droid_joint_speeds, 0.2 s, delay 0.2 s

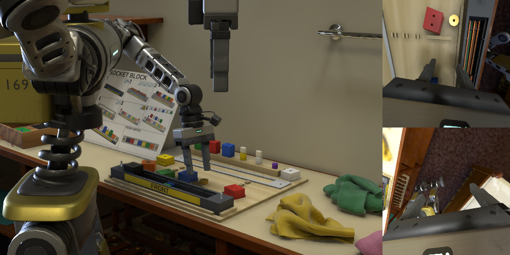R joints -3 115 32 112 -56 104 -145, 312 -345 1229, 0 0 -100, 0 -100 0, 110. L joints 70 91 -107 123 71 -47 -16, 291 346 857, 13 -17 -98, -79 -61 0, 50. Torso joints 472. Base. Camera 273 -1180 1361, 0 97 -24, 100 0 0

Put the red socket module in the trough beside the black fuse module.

[0.00, 0.00, 0.00, 0.00, 0.00, 0.00, 0.00, 0.00, 0.23, -0.60, -0.11, -0.53, 0.34, 0.01, -0.15, 0.55, 0.001, 0.000, 0.000, 0.00]
